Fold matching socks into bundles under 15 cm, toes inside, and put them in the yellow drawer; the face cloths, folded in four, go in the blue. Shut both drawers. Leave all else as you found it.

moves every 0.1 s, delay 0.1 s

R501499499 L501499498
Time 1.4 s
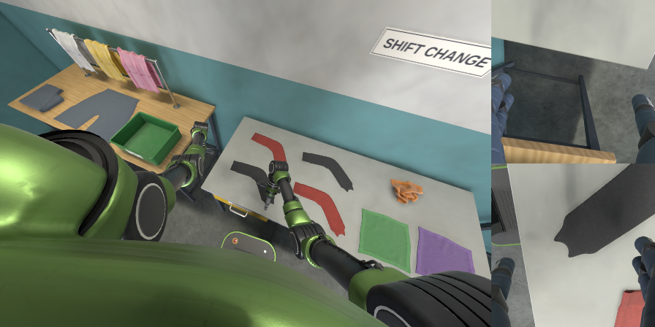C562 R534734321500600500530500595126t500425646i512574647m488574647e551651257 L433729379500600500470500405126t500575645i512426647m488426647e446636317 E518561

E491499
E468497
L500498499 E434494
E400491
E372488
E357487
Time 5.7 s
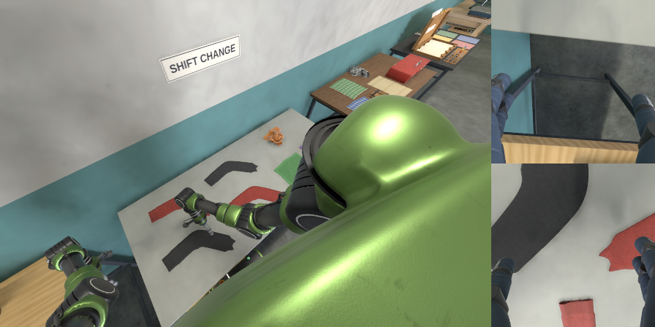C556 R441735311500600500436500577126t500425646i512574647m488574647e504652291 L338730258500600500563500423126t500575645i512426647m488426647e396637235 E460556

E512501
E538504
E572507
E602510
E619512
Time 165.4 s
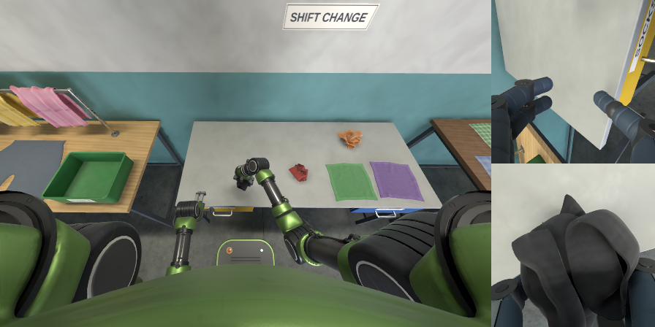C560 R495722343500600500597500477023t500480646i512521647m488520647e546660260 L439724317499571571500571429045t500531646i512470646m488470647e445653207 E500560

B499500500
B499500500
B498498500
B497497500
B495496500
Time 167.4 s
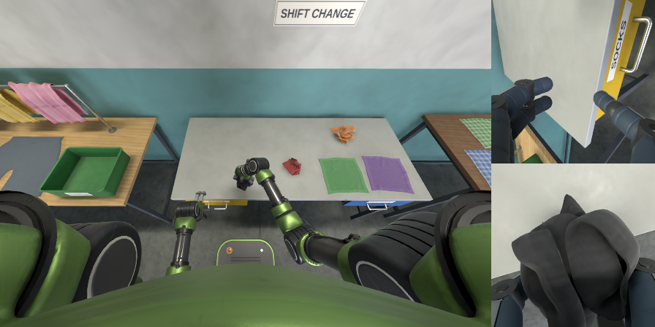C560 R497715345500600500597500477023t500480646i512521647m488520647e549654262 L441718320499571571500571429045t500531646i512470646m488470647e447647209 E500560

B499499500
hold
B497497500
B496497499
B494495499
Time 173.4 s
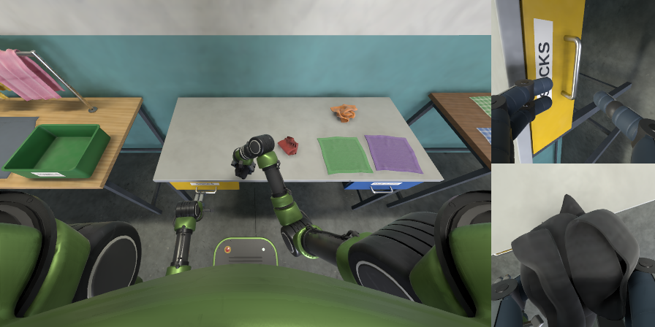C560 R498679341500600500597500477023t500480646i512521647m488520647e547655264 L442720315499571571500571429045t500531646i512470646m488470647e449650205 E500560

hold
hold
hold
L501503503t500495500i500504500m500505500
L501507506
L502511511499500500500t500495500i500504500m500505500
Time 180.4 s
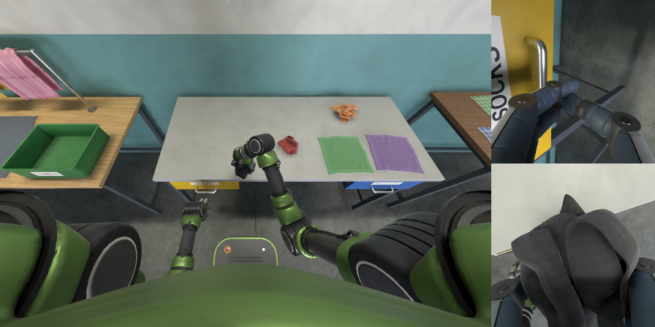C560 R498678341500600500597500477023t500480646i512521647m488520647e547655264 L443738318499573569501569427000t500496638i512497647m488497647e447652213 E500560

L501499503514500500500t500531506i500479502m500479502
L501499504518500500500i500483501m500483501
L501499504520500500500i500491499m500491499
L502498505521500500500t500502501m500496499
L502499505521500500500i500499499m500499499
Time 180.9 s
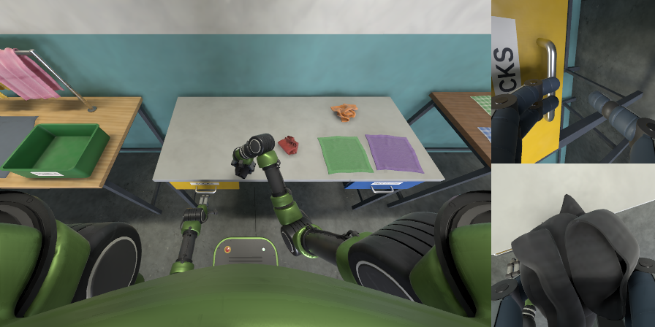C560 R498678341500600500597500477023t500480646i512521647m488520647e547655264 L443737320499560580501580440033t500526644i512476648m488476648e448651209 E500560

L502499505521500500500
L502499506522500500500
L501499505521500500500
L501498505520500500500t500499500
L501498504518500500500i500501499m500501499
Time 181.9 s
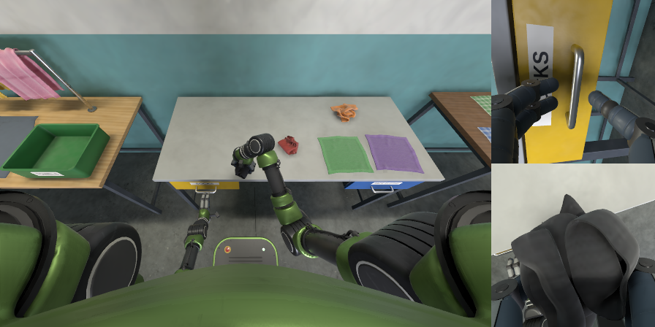C560 R498678341500600500597500477023t500480646i512521647m488520647e547655264 L444736325499516599501599484032t500526645i512476646m488476646e447651209 E500560

hold
hold
L500500502
L500501506
L500502511
L500503514
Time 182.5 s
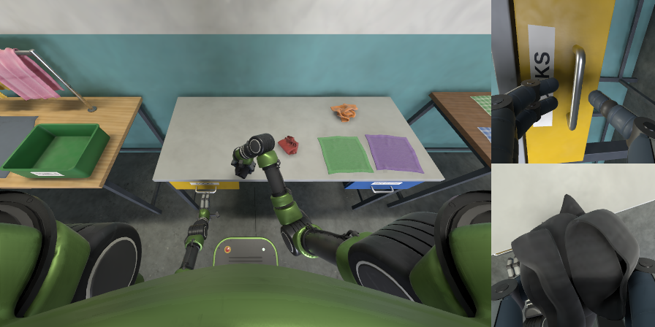C560 R498678341500600500597500477023t500480646i512521647m488520647e547655264 L444736325499516599500599484032t500526646i512476646m488476646e447651210 E500560

L500503516
L500504516
L500503516
L500503515
L500503513
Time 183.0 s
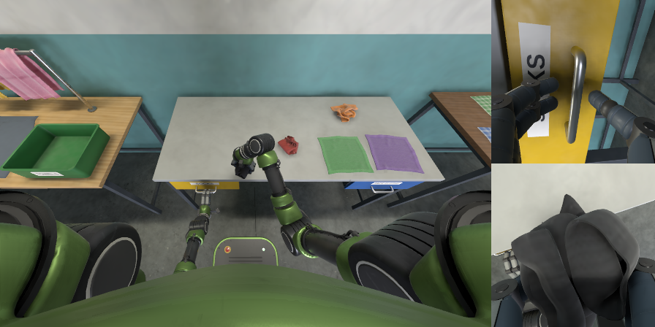C560 R498678341500600500597500477023t500480646i512521647m488520647e547655264 L444738332499516599500599484032t500526646i512476646m488476646e447654216 E500560

L500502511
hold
L501500503
hold
hold
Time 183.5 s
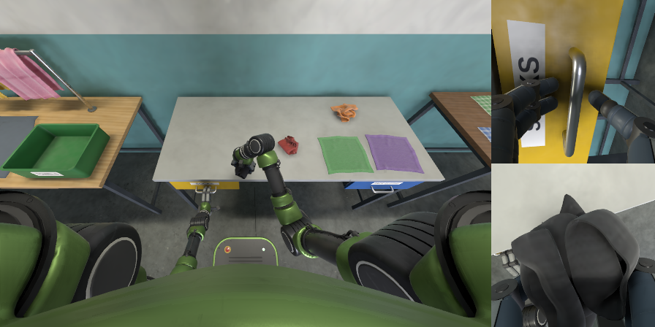C560 R498678341500600500597500477023t500480646i512521647m488520647e547655264 L444738335499516599501599484032t500526646i512476646m488476646e447654219 E500560

L500499500
hold
hold
Lt500495500i500504500m500504500
Lt500494500i500505500
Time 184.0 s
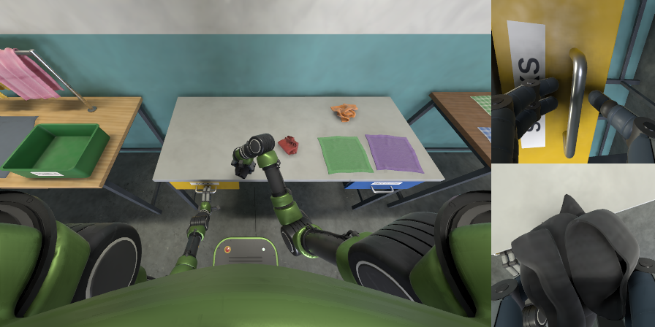C560 R498678341500600500597500477023t500480646i512521647m488520647e547655264 L444738336499516599500599484032t500526646i512476646m488476646e447654219 E500560

Lm500504500
Lt500494500i500505500m500505500
Lt500494500i500505500
Lt500494500m500504500
Lt500494500i500505500m500505500
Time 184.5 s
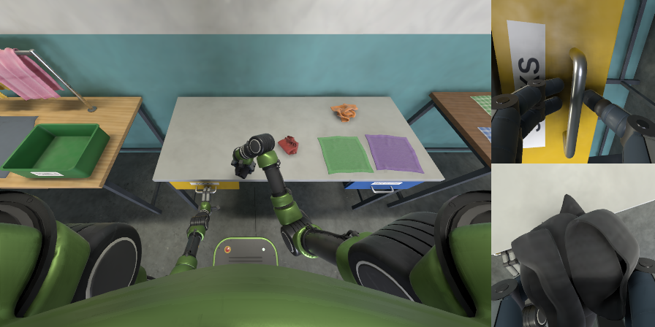C560 R498678341500600500597500477023t500480646i512521647m488520647e547655264 L444738336499516599501599484018t500517646i512482646m488482646e447654219 E500560

Lt500494500i500505500
Lt500494500i500505500m500505500
Lt500494500i500505500m500505500
Lt500495500i500505500m500505500
Lt500499499i500505500m500505500
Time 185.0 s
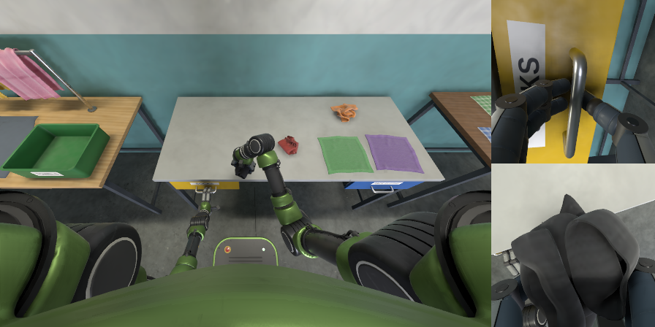C560 R498678341500600500597500477023t500480646i512521647m488520647e547655264 L444739335499516599501599484002t500509646i512490647m488489647e447654219 E500560

Lt500500499i500505500m500505500
Li500504500m500505500
Lt500493498i500502499m500502499
Lt500483492i500509495m500508495
Lt500473484i500517490m500516490
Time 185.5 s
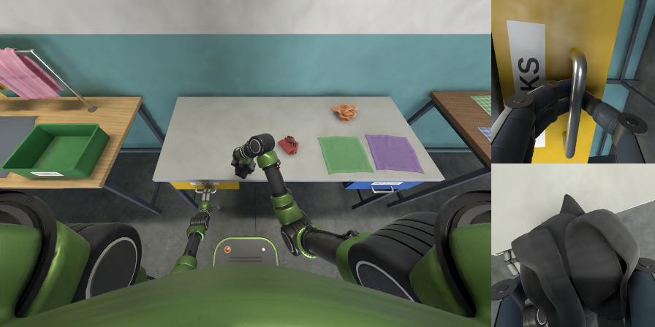C560 R498678341500600500597500477023t500480646i512521647m488520647e547655264 L444738336499516599501599484000t500509646i512495647m488495646e447654219 E500560

Lt500468478i500521487m500521488
Lt500470479
Lm500517490
hold
hold
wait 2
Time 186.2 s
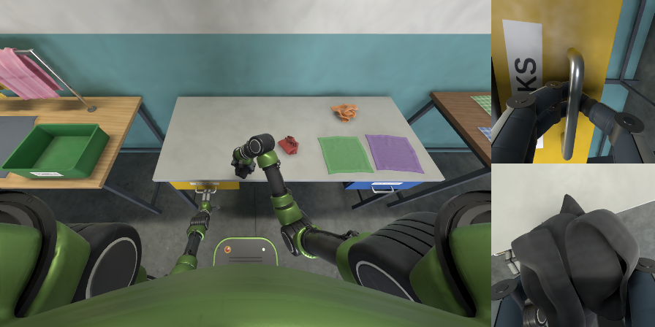C560 R498676344500600500598500478023t500480646i512521647m488520647e549653267 L445737338498516599501599484000t500503643i512500643m488500643e449653222 E500560

L501496494
L501496492
L500497489
L500497486
L500497484
L501497483
L501497483
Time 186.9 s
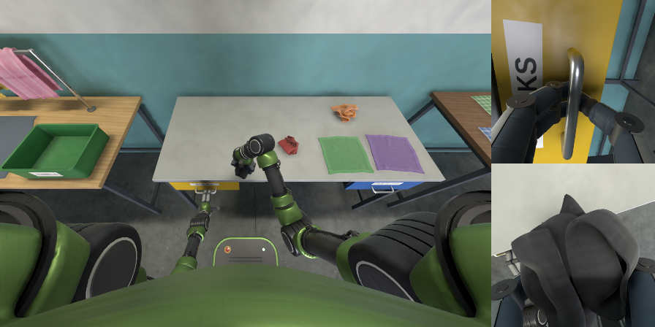C560 R498676343500600500598500478023t500480646i512521647m488520647e549653266 L445737336498515599501599485000t500504644i512500643m488500643e449652220 E500560

L501497484
L501497483
L501497483
L501497483
L500497483
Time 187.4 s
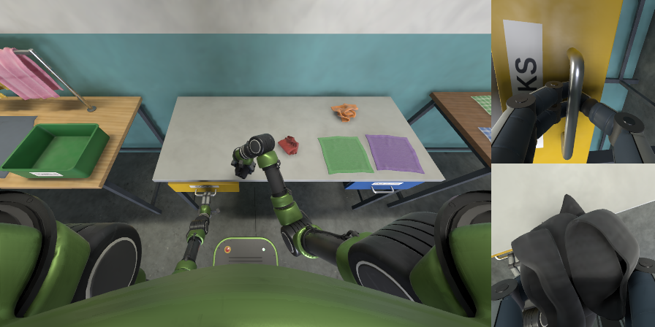C560 R498676343500600500598500478023t500480646i512521647m488520647e549653266 L445737333498515599501599485000t500504644i512500643m488500643e449651217 E500560

L500497483
L500497483
L501497483
L501497483
L501497484
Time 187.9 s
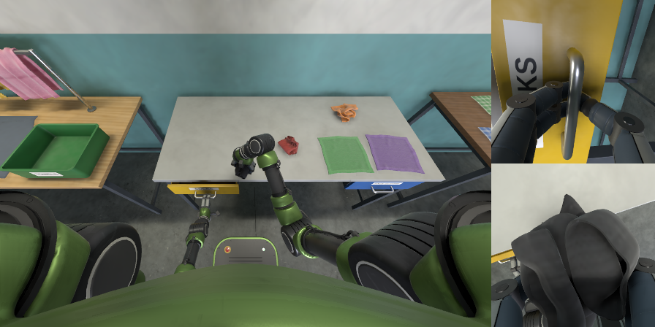C560 R498676343500600500598500478023t500480646i512521647m488520647e549653266 L445737329498515599501599485000t500504644i512500643m488500643e449651215 E500560

L501497484
hold
hold
hold
L500497491
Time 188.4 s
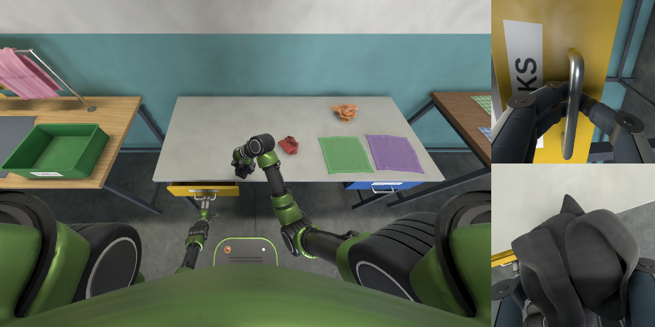C560 R498676343500600500598500478023t500480646i512521647m488520647e549653267 L445737327498515599501599485000t500504644i512500643m488500643e449650213 E500560

hold
hold
hold
hold
hold
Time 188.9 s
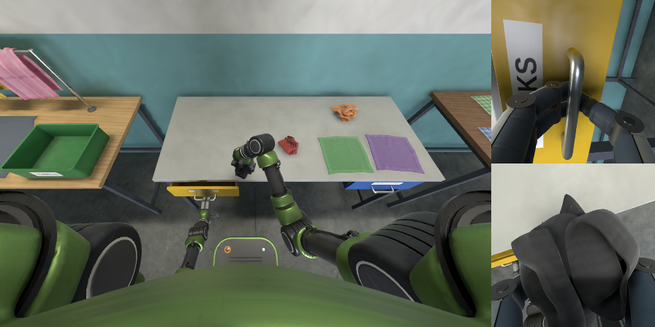C560 R498676343500600500598500478023t500480646i512521647m488520647e549653267 L445737326498515599501599485000t500504644i512500643m488500643e449650213 E500560

L501497489498500500500
L501497486497500500500
L501497480495500500500
L501498477494500501500
L501498474493500501500
L501498473493500500500
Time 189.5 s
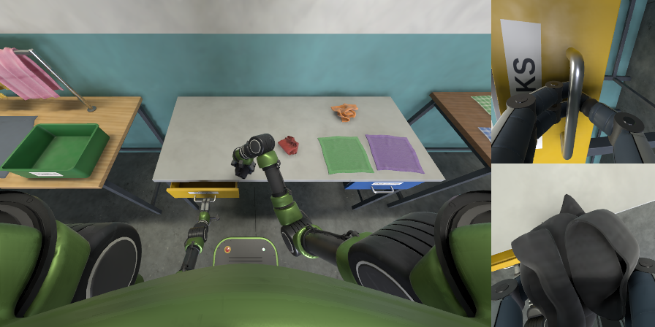C560 R498676343500600500598500478023t500480646i512521647m488520647e549653266 L445737323498520598501598480000t500503644i512500643m488500643e450649210 E500560

L500498472493500500500
L500498472493500500500
L501498472492500500500
L501498472492500500500
L501498472491500500500
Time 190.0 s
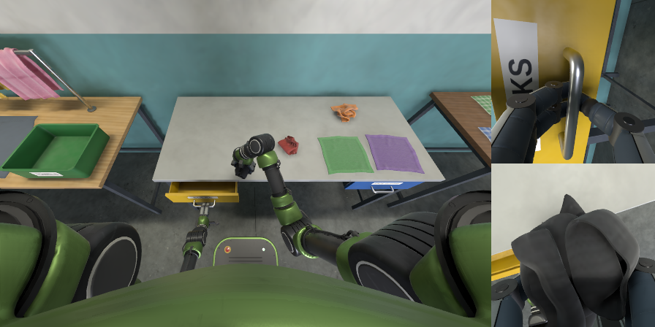C560 R498676343500600500598500478023t500480646i512521647m488520647e549653267 L445737315498529596501596471000t500503644i512500643m488500643e450646203 E500560

L501498472492500500500
L501498471491500500500
L501498471492500500500
L501498471491500500500
L501498472492500500500
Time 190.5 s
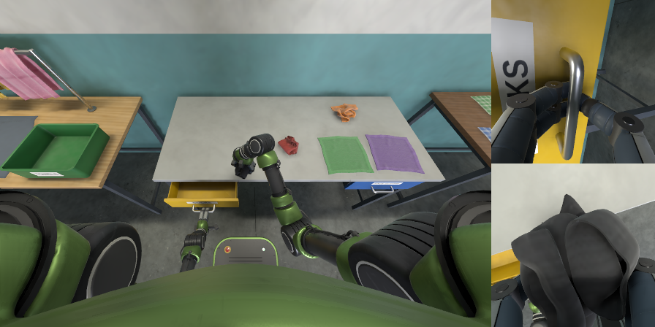C560 R498676343500600500598500478023t500480646i512521647m488520647e549653267 L446738308498539592501592461000t500503643i512500643m488500643e451643198 E500560

L500498472491500500500
L500498472492500500500
L501498471492500500500
L501498472492500500500
L501498471492500500500
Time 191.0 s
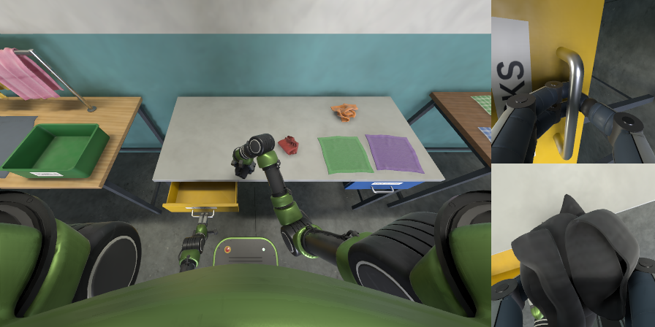C560 R498676344500600500598500478023t500480646i512521647m488520647e549653267 L445738301498547588501588453000t500503643i512500643m488500643e452641194 E500560

L501497472492500500500
L501497471492500500500
L501498471492500500500
L501498472492500500500
L501497472492500500500
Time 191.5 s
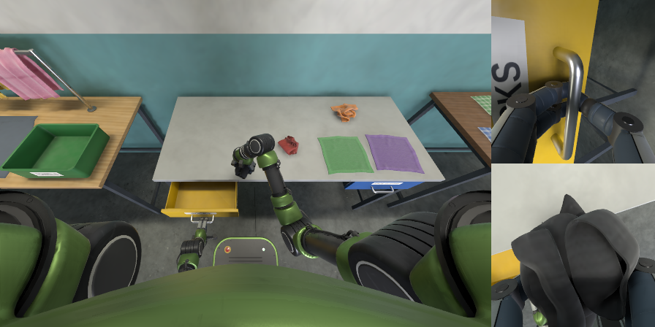C560 R498676344500600500598500478023t500480646i512521647m488520647e549653267 L446738294498555584501584445000t500502643i512500643m488499643e453638190 E500560

L501498472492500500500
L501498473493500500500
L501497476494500500500
L501497479494500500500
L501497483
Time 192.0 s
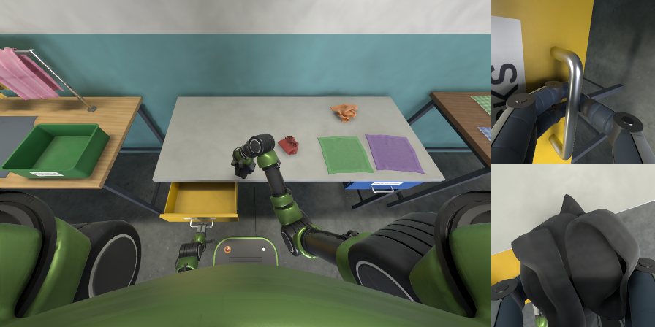C560 R498676344500600500598500478023t500480646i512521647m488520647e549653267 L446739287498562579502579438000t500502643i512499644m488499643e454636188 E500560

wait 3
L501497491
hold
hold
R494499493
R487499488500499500500
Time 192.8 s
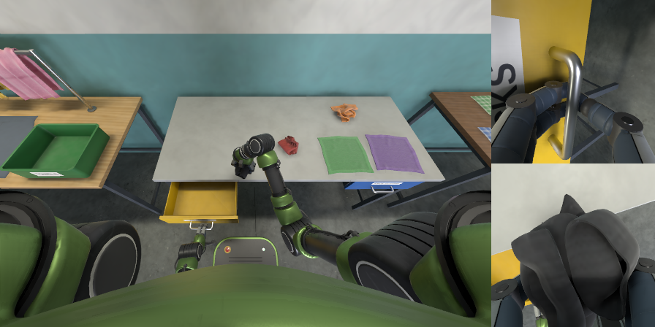C560 R498676344500600500598500478023t500480646i512521647m488520647e549653267 L446739285498564577502577436000t500502643i512499644m488499643e455635187 E500560

R478500481 L501497492
R472500477500498500500
R467501475
R465501474500498500500 L501498493
R465502475
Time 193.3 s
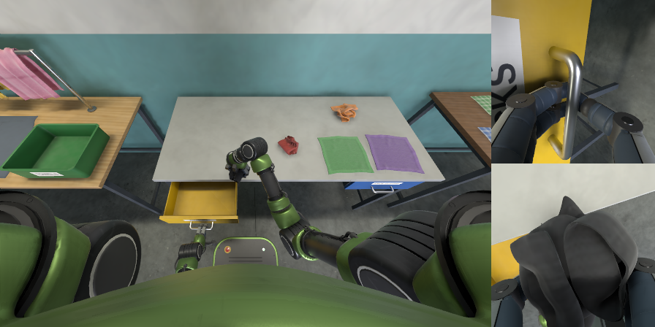C560 R491676338501600500598499480023t500480646i512521647m488520647e547653265 L446739285498564577502577436000t500502643i512499644m488499643e455635187 E500560

R465503475500498501500
R465504477500498501500
R466504478
R466505480500498500500 L501497494
R466505481
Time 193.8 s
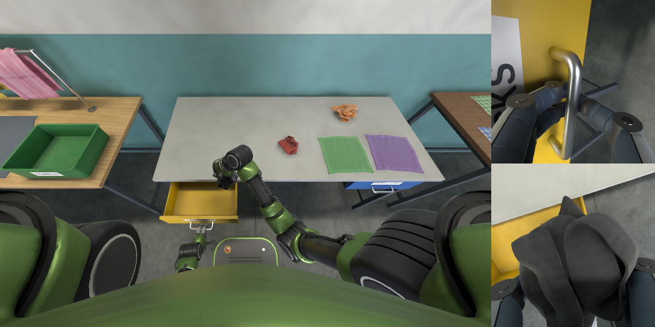C560 R476680326500600500598500481023t500480646i512521647m488520647e543655260 L444741283499564577501577436000t500502643i512499644m488499643e453637185 E500560

R465505483501498501500
R465506485501498501500
R465506487501498501500 L501498495
R465508488500498500500 Lm500517490
R463510489500498500500
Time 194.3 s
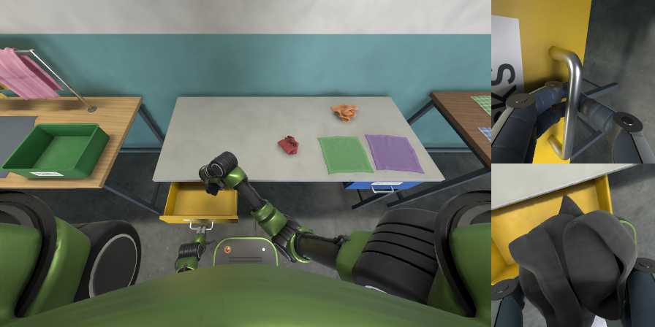C560 R463682320500600500599500484023t500480646i512521647m488520647e539654260 L445741283499564577501577436000t500502643i512499644m488499643e453637185 E500560

R462512489500498500500
R461515490500498501500
R461517490500498501500
R462520490500498501500 L501498496
R463522491
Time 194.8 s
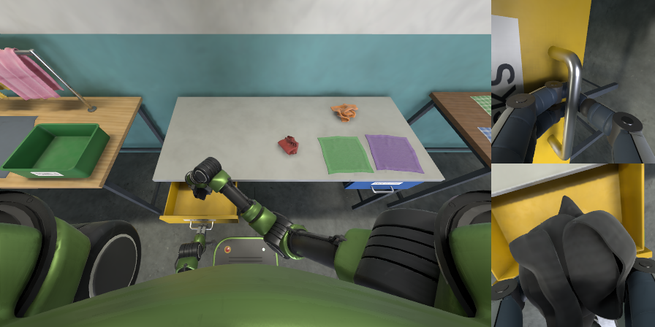C560 R447688316500600500599500487023t500480646i512521647m488520647e530651263 L445741283499564577501577436000t500502643i512499644m488499643e452637185 E500560

R467525492500498501500
R470525493501498501500 Lt500474481
R476527494
R480528496501498500500 L501498497
R485531497
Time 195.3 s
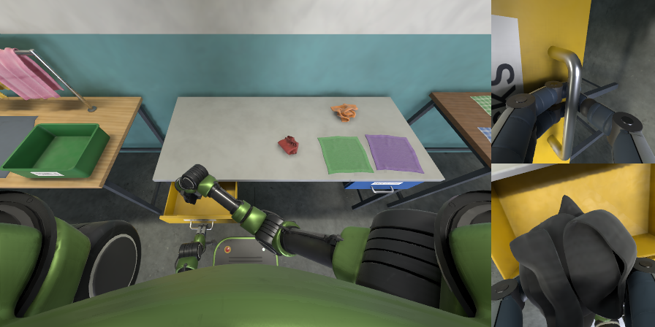C560 R435698314500600500599500489023t500480646i512521647m488520647e524649265 L445741283499564577501577436000t500501643i512499643m488499643e452638185 E500560

R487534498
R490537499500499501500
R492540499500499501500
R495540499500499501500 L501498498
R498540499
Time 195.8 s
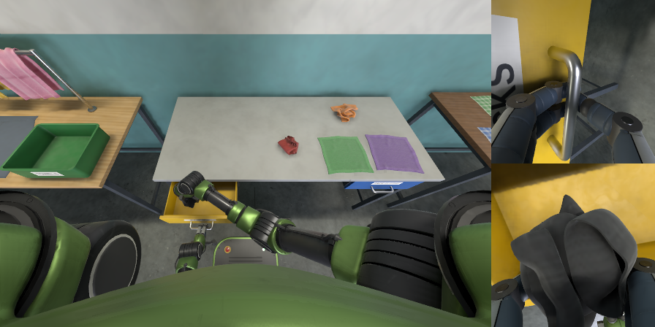C560 R430712314500600500600500491023t500480646i512521647m488520647e520647267 L445741283499564577501577436000t500501643i512499643m488499643e452638185 E500560

R500540499
R500539499
R501538499
R501536499
R501530499 L501498498
